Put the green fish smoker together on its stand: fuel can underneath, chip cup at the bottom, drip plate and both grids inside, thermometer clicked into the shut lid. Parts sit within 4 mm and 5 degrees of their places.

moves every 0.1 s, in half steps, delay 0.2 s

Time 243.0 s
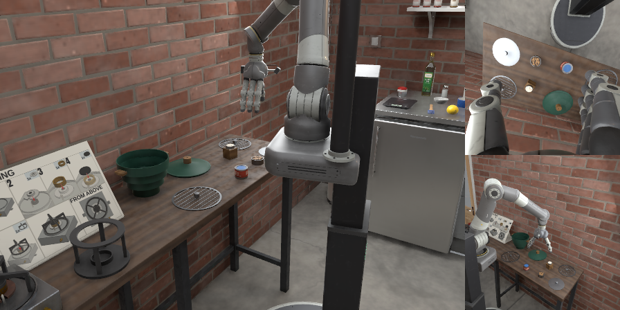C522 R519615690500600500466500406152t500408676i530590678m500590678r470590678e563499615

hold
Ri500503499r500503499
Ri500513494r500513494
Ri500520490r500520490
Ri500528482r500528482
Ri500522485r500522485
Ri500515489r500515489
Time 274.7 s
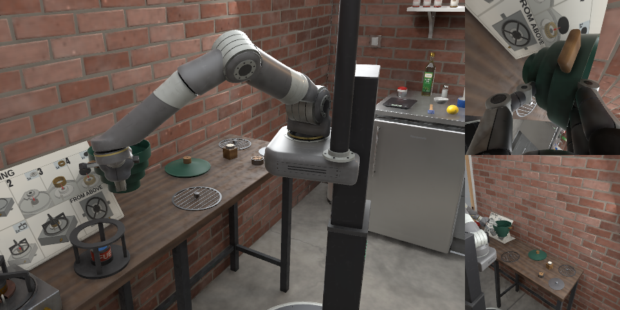C522 R404636553481560578486420558005t500480676i530511675m500509675r470511676e500543512

R495490392506494500500e509540471
R495492392504494502500e508548469
R495494392504492502500e503554470
R495494392504492502500e502558475
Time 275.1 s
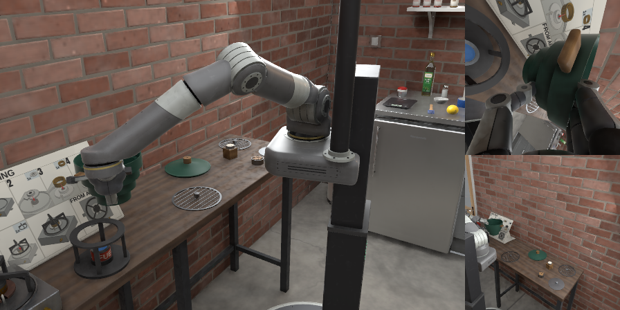C522 R402635529477560577483420557004t500481676i530511675m500508675r470511675e501551506

R496498396504494502500e496568477
R496504405506494500500e490578482
R496512429504494502500e486570491
R498520464e495548497
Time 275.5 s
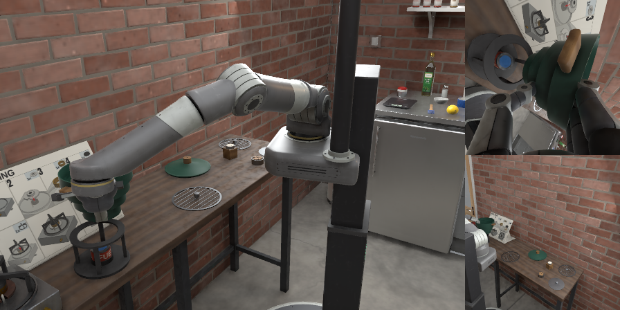C522 R401634505473559576480420556004t500481676i530511675m500508675r470511675e499565501

R499516493e500528497
R498502504504500502500e501510499
Rt500532482e500504500
R501496501
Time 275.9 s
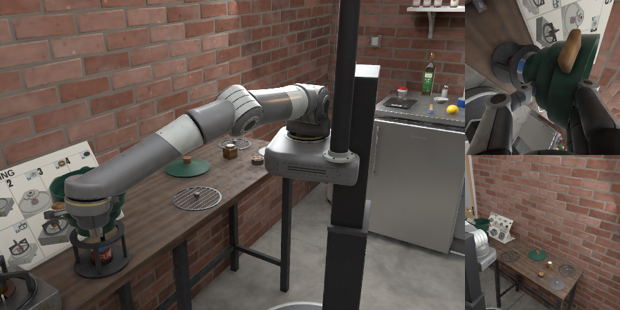C522 R401638497472559575479419555004t500481676i530511675m500508675r470511675e498571501

hold
hold
hold
hold
hold
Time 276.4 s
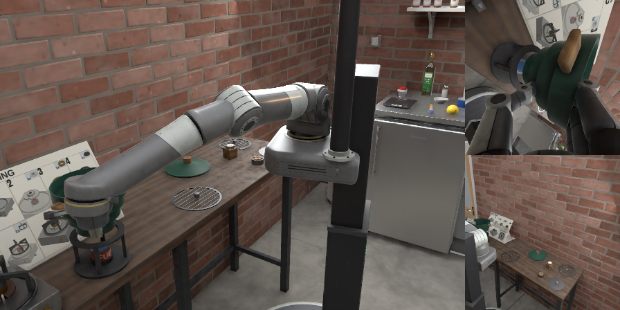C522 R401639497472559576479419555004t500481675i530511675m500508675r470511675e498571501

R503494503
hold
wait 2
R504504499
R506512498
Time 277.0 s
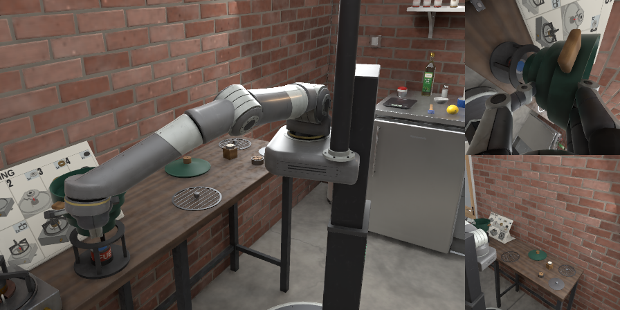C522 R401638498472559576479419555004t500481675i530511675m500508675r470511675e498571501

R504518499
R503522500m500496499r500495499
R501528501
R501534501
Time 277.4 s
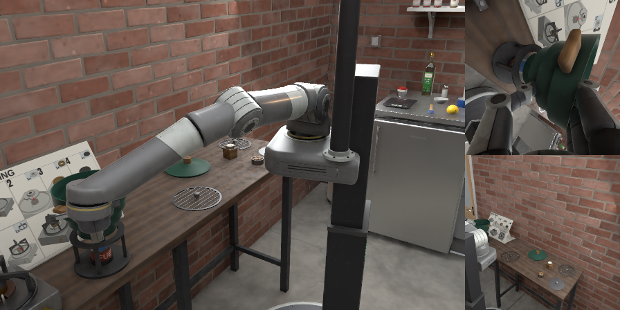C522 R401642497472559576479419555004t500481675i530511675m500508675r470511675e498573501

R503534503
R503530503t500533481i500496500
R501520501
R503514500
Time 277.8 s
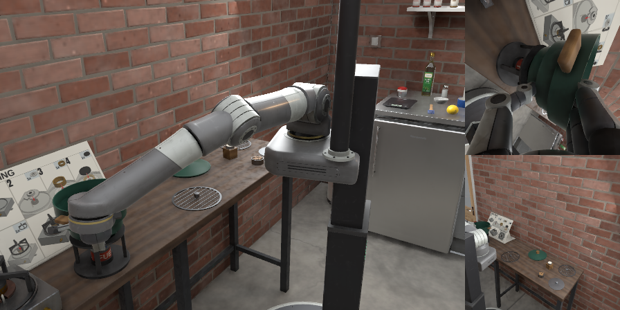C522 R401650498472559576479419555004t500481675i530511675m500508675r470511675e496579501

R503506500
Ri500494498
hold
hold
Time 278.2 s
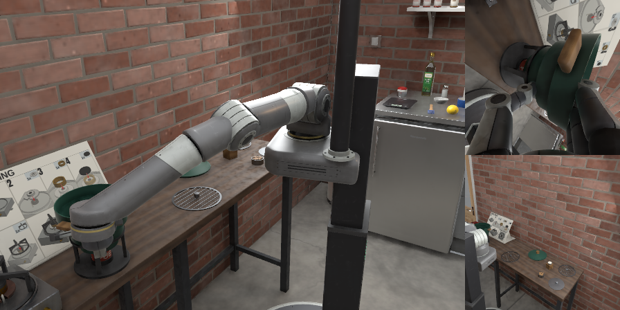C522 R401653497472559576479419555004t500481675i530512676m500509675r470512676e496580501

R501502501500500500500t500517492i500497499m500498499r500497499
Rt500499500i500500501m500499500r500499500
Rt500498500i500502500m500501500r500501500
Rt500497500i500503500m500503500r500503500
Rt500497500i500504500m500504500r500504500
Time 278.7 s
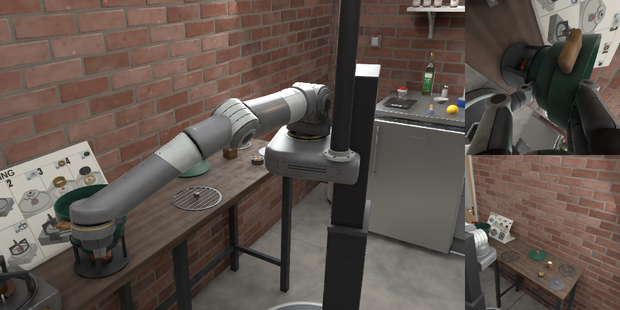C522 R401653498472560575479420556005t500481675i530512676m500509675r470512676e496579501

Rt500493500i500510501m500512501r500510501
Rt500484500i500519501m500524502r500519501
Rt500477500i500527501m500528502r500527501
Rt500482500i500523501m500523502r500523501
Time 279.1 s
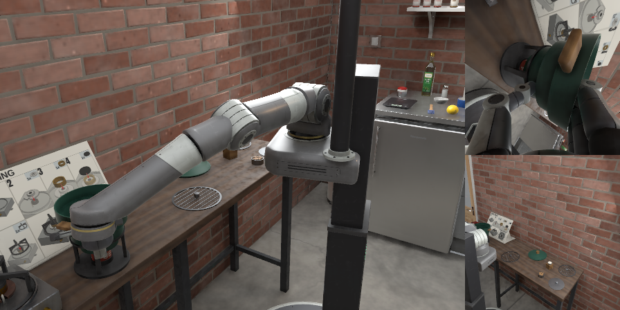C522 R401653498472559575479419555014t500476676i530517677m500514675r470517676e496580501

Ri500513501r500513501
hold
hold
hold
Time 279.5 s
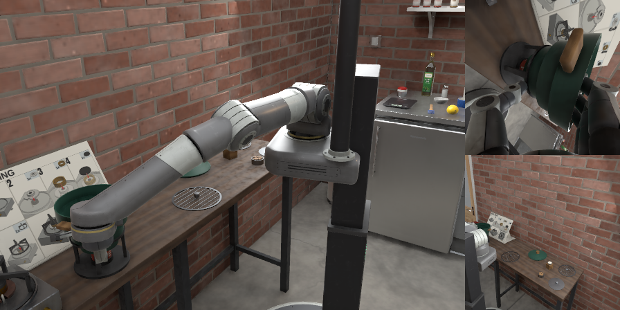C522 R401653498472559576479419555063t500456676i530543678m500542678r470543678e496580501

Rt500499500
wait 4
R500500500
hold
hold
hold
R503482489t500492500i500508500m500509500r500508500
R508460476
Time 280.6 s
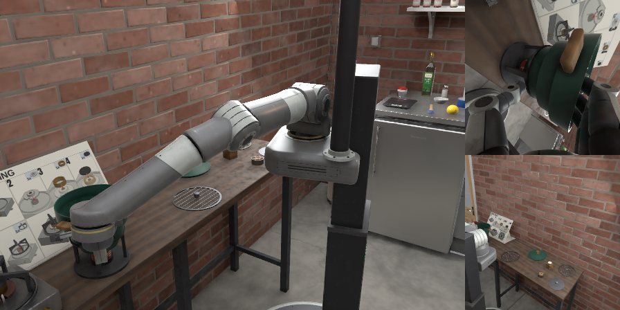C522 R401654498472559576479419555065t500455676i530544678m500543678r470544678e496581501

R517428458
R521406449t500496500m500503500
R518398452
R516400461
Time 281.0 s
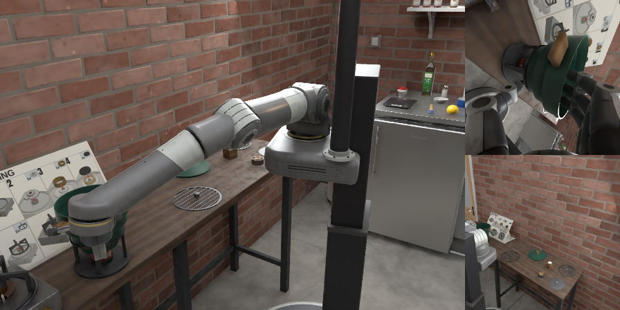C522 R404642490471559575479419555080t500448676i530551678m500551678r470551678e498578500

R518418487500504500500
R520444522497510500500
R522458542496514498500
R524468548495516497500
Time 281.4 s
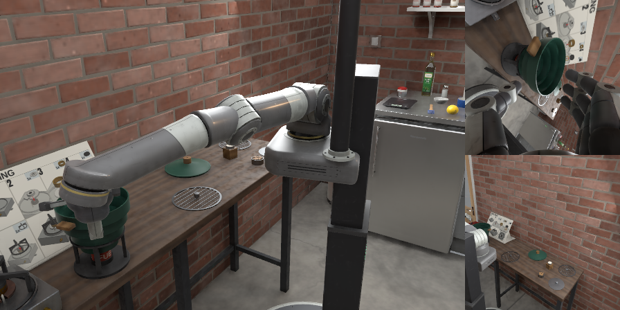C522 R407622485472560575480420556081t500447676i530551678m500551678r470551678e499570500

R530488561493522498500
R541508576492526497500
R546516591490528498500
R549520604487534498500
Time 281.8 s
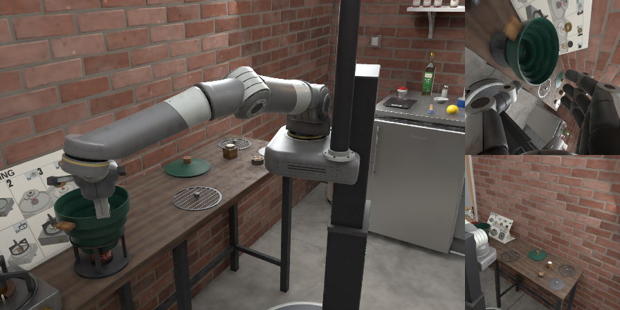C522 R414618497484564575487423563081t500447676i530551678m500551678r470551678e505554502

R556522611486538499500
R557522615486538499500
R560522615486538502500
R558522617486538502500
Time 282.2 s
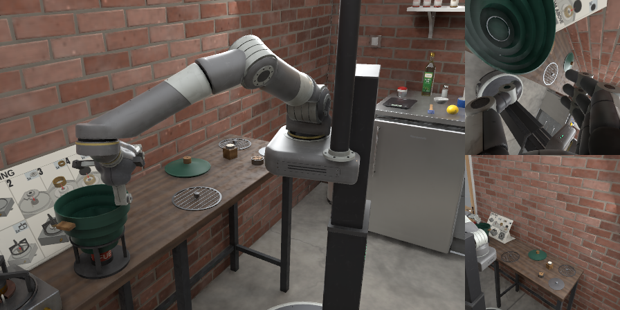C522 R426623520504571570504430571081t500447676i530552678m500551678r470551678e508537510

R557522615486536502500e507450547
R557522615487538503500
R558522614487538506500
R558522617487536506500
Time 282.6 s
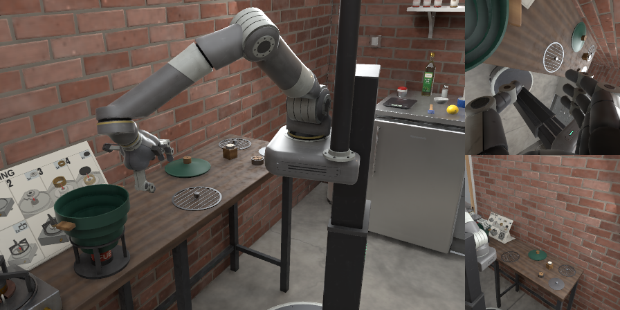C522 R439629546521579558526438574081t500447676i530552678m500551678r470551678e510525520

R560522618487538506500
R558522617488538508500
R558522614490536509500
R560522615490536509500
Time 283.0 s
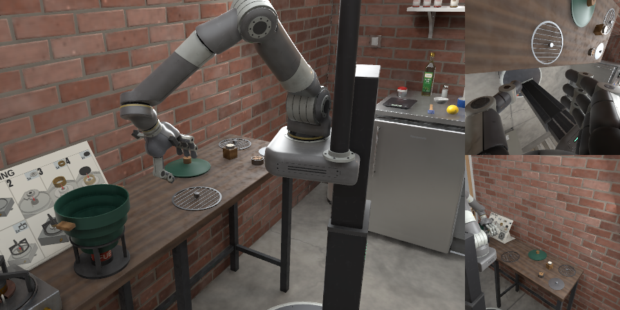C522 R452634572531585542551447568081t500447676i530552678m500551678r470551678e509515533

R560522615491536511500
R560522615492536512500
R560522615494538511500
R561524614494536511500
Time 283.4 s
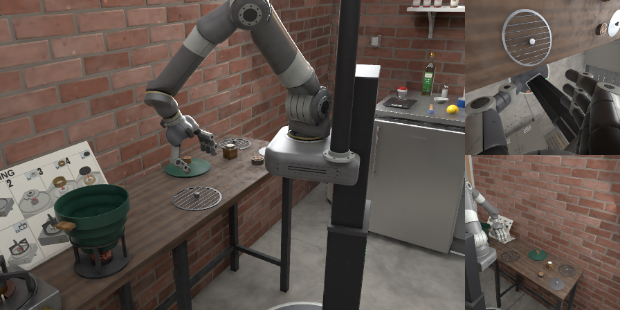C522 R464639594534590528569456557081t500447676i530552678m500551678r470551678e507511543

R561524614494536514500
R561522614496536514500
R561522614496536514500
R557522610498534513500
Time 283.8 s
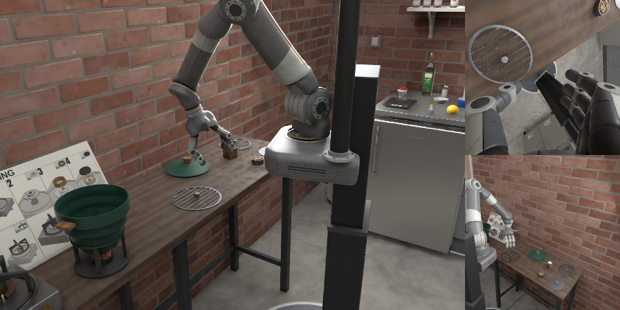C522 R479645622531594511588467533081t500447676i530552678m500551678r470551678e500510563

R557522607499534514500e475514581
R556520603501534513500e481514584
R556520603501532513500e490514594
R556522603502532514500
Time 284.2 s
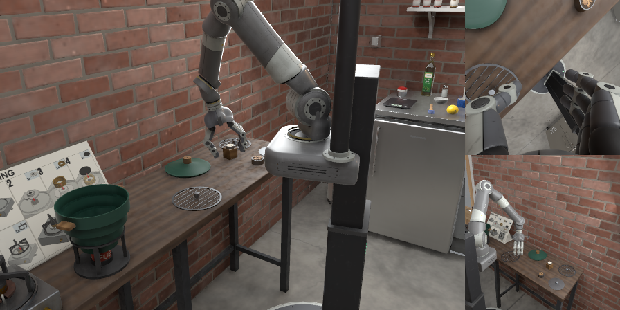C522 R490650644524597502596476512081t500447676i530552678m500551678r470551678e495512577

R556524603503532513500
R559526606503534513500
R559530608505536514500
R560536610506536516500
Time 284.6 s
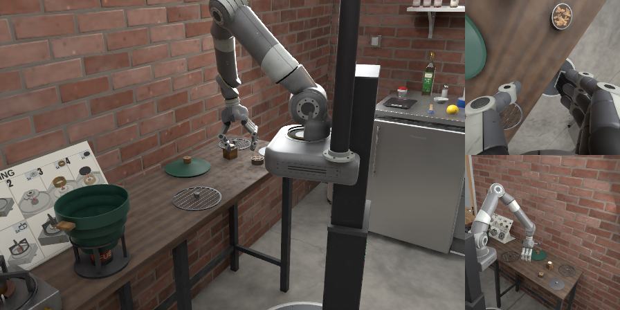C522 R503655667515599497598485487081t500447676i530552678m500551678r470551678e493516599

R559544606506534513500
R547552586506528510500
R532560560507520507500
R515554532504510504500
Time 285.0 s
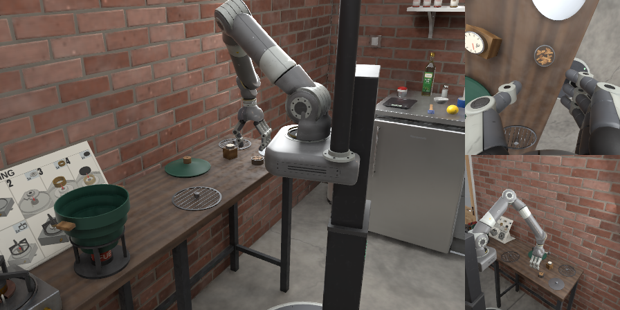C522 R517665693503600498590496457081t500447676i530552678m500551678r470551678e498529629

R504538510
R497520500
R496508498503500500500
hold
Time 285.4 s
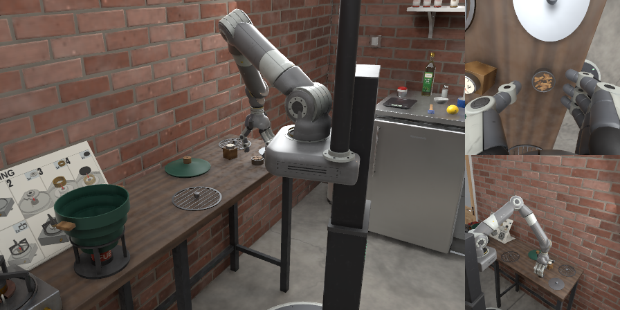C522 R521676700500600499587499451081t500447676i530552678m500551678r470551678e499535636

hold
hold
hold
hold
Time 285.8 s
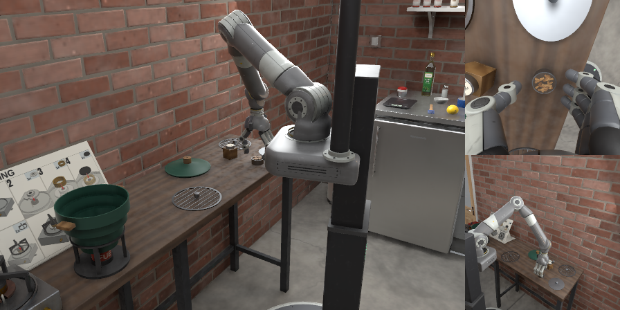C522 R520676700500600500587500451081t500447676i530552678m500551678r470551678e498535636

R500510497t500506500i500494500m500494500r500494500
R502522496t500512500i500488500m500488500r500488500
R503526497t500512500m500488500r500488500
R501520499t500512500i500488500m500488500r500488500
R500510500t500512500i500488500m500488500r500488500
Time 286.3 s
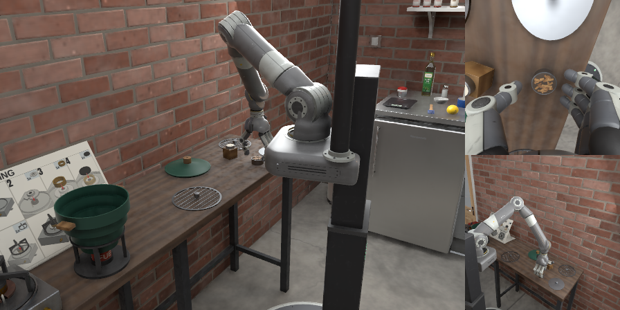C522 R520679699500600500587500451068t500453676i530545678m500544678r470544678e498537638

R500502500t500512500i500487500m500488500r500488500
Rt500504500i500493500m500499500r500494500
Rt500503499i500501499m500498499r500502500
Rt500506498i500502499m500495498r500503499
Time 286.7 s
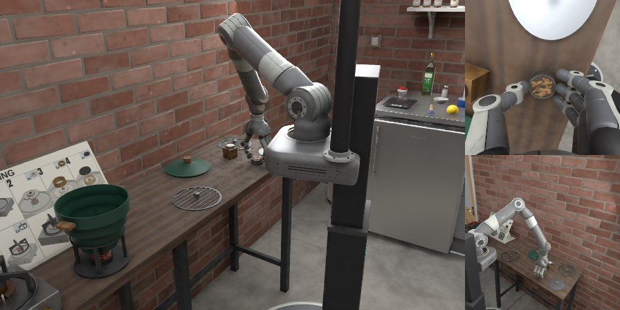C522 R520681699500600500587500451051t500462676i530533678m500536679r470532678e498538638

Rt500509497i500501499m500492498r500501499
R500494500
R500488500t500509498i500497500m500490499r500496500
R500476500m500489498r500497500
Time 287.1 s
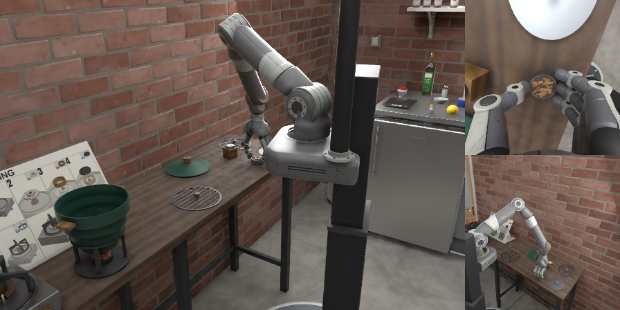C522 R520681699500600500587500451051t500463676i530532678m500538678r470532677e498538638

R500466500
R499470499i500498500m500487498r500498500
R499480499
R500492500
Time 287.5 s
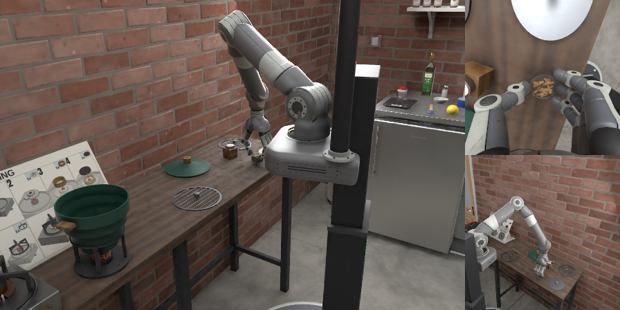C522 R520676699500600500587500451050t500465675i530529677m500538679r470529677e498535636

hold
hold
R488494484500498500500
R475486463500496500500
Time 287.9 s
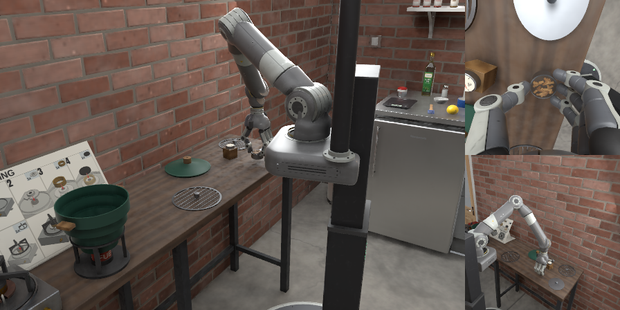C522 R520674699500600500587500451050t500465675i530528677m500538679r470528677e499533634

R458478441500492500500
R446474425500490500500
R441472416500490500500
R440472414500490500500
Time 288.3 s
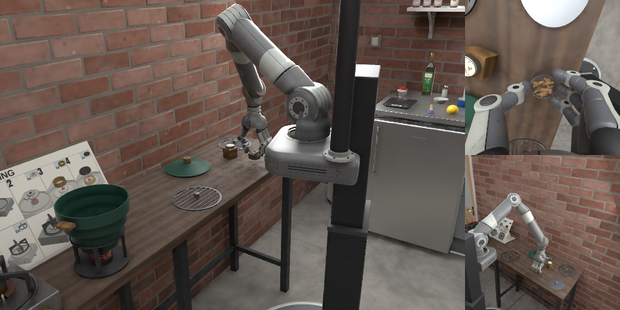C522 R515671691500600500589500454050t500465675i530528677m500538679r470528677e497529628

R440472414499490499500
R441472416499490499500
R441472416497488500500e509464425
R441472416497488500500
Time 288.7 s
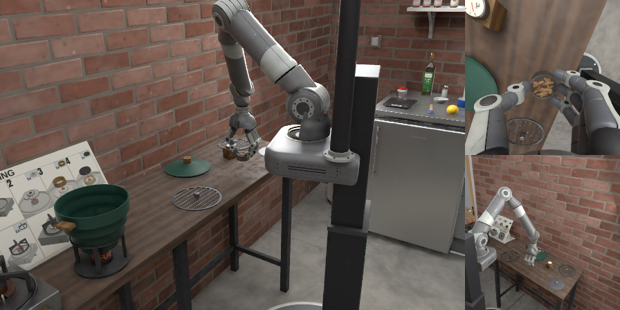C522 R500664670500600501593500462050t500465675i530528677m500538679r470528677e495517605

R440470417500490500500
R440472417500490500500
R440472414497490500500
R441472416497490500500
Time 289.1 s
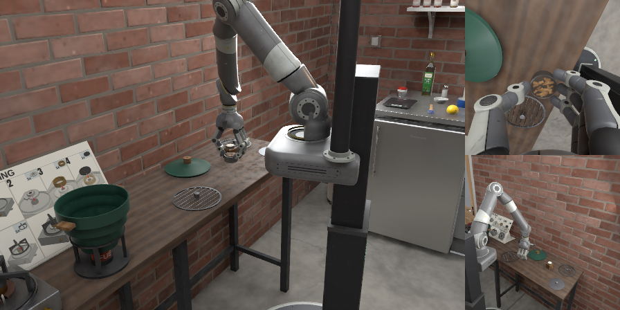C522 R487657651500600501595500470050t500465675i530528677m500538679r470528677e498510588

R443472417500488500500
R441472416500488500500
R441472416499490499500
R440472417499490499500
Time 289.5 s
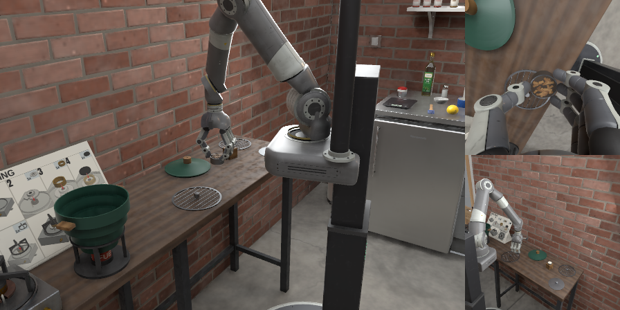C522 R474651632500600501598500478050t500465675i530528677m500538679r470528677e503506572

R440472417499490501500
R440472414499490501500
R441472416499490499500
R440472417500488500500
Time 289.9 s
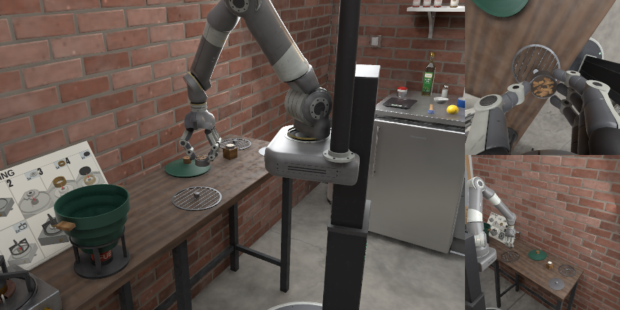C522 R461645613500600500599500486050t500465675i530528677m500538679r470528677e508505561

R441472416499488501500
R441472416497490500500
R441472416500490500500
R440472417500490500500
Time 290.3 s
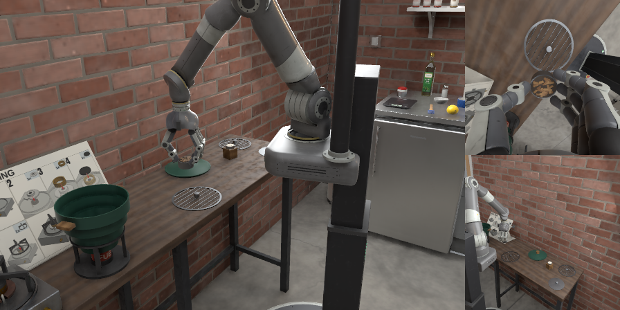C522 R448638594500600500600500494050t500465675i530528677m500538679r470528677e511506552

R441472416499488501500
R443472417499488501500
R441472416499490501500
R438472416497490500500
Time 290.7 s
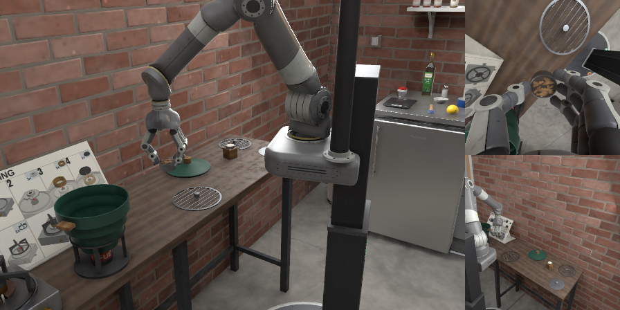C522 R435632575500600500600500503050t500465675i530528677m500538679r470528677e511509544

R440472417499490499500t500508499i500499500m500486497
R440472417500490500500
R441474416499490501500
R441478413499488501500
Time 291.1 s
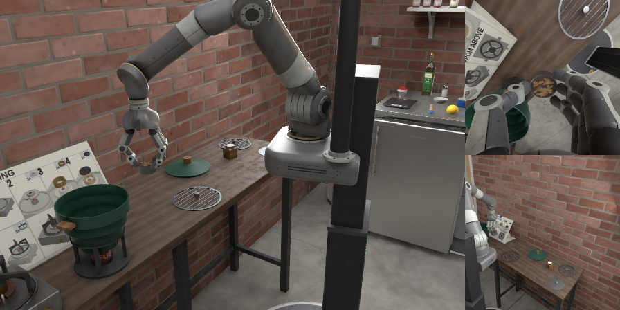C522 R423626559501600500600499509050t500465675i530528677m500538679r470528677e508512539

R440484414499488501500
R440490414499490501500
R438500416499490501500
R440512417499490501500
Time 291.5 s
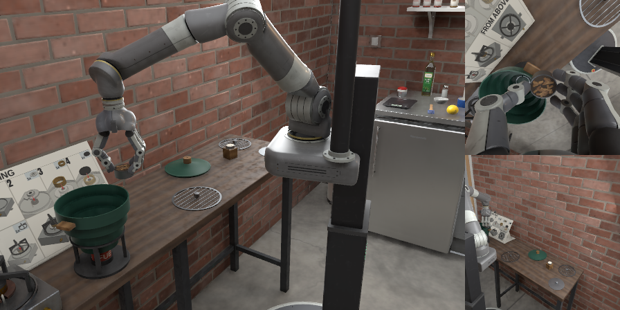C522 R408621537501600500598499519050t500464676i530527677m500538679r470528677e500523532

R448540429499490501500
R458566444499492501500
R476580467
R491582490
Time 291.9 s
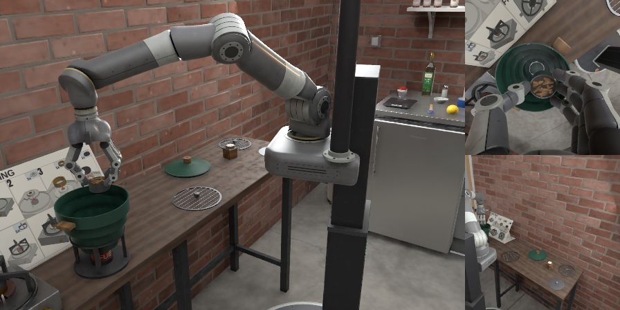C522 R397625521501600501597499525050t500464676i530527677m500538679r470528677e492533528

R499562501
R501538504
R500516503
R501504501
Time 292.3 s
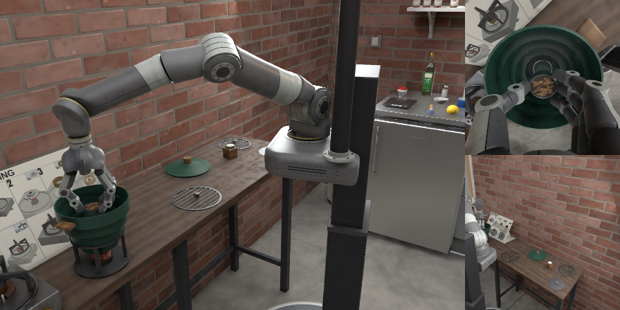C522 R393642516501600500596499527050t500464676i530527677m500538679r470528677e486544525

hold
hold
hold
R500516500
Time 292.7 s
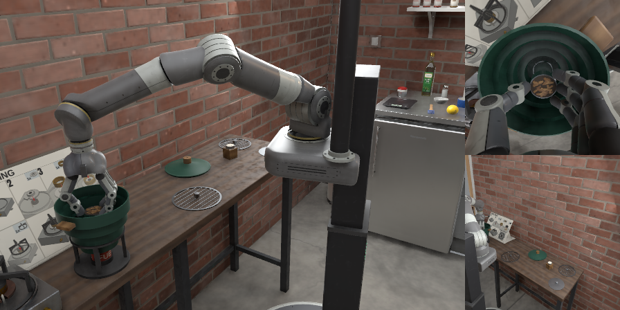C522 R394644516501600500596500527050t500464676i530527677m500538679r470528677e487544525

R501534501
R500552503
R499560501
R500554500
